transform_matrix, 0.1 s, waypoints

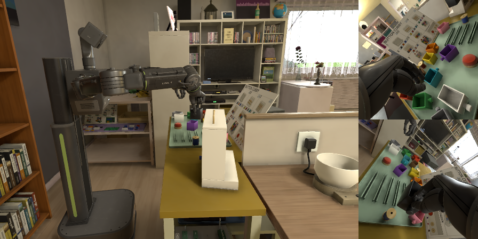R 583 -303 972, 6 10 -99, 49 87 11, 0, tips 12 34 104, 20 44 106, 5 46 105, -9 36 47, -18 35 43. L 582 160 953, 11 -9 -99, -76 64 -14, 6, tips 12 -31 104, 20 -48 105, 5 -49 105, -8 -34 55, -18 -33 50. Base. Camera 372 -1255 1200, 13 95 -27, 99 -14 -2
right matrix: -0.872 0.486 0.057 0.583 0.490 0.866 0.098 -0.303 -0.001 0.113 -0.994 0.972; gripper: 0.000; thumb: 0.012 0.034 0.104; index: 0.020 0.044 0.106; middle: 0.005 0.046 0.105; ring: -0.009 0.036 0.047; little: -0.018 0.035 0.043
left matrix: -0.644 -0.757 0.111 0.582 -0.765 0.637 -0.093 0.160 0.000 -0.144 -0.990 0.953; gripper: 0.006; thumb: 0.012 -0.031 0.104; index: 0.020 -0.048 0.105; middle: 0.005 -0.049 0.105; ring: -0.008 -0.034 0.055; little: -0.018 -0.033 0.050
base: 0.000 0.000 0.000

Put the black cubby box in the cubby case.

right matrix: -0.871 0.487 0.060 0.583 0.491 0.865 0.102 -0.304 -0.003 0.118 -0.993 0.972; thumb: 0.016 0.048 0.098; index: 0.018 0.036 0.102; middle: 0.004 0.039 0.101; little: -0.018 0.034 0.043
left matrix: -0.637 -0.761 0.119 0.582 -0.771 0.629 -0.100 0.161 0.001 -0.155 -0.988 0.953; gripper: 0.005; thumb: 0.012 -0.030 0.104
base: 0.046 0.085 -0.220
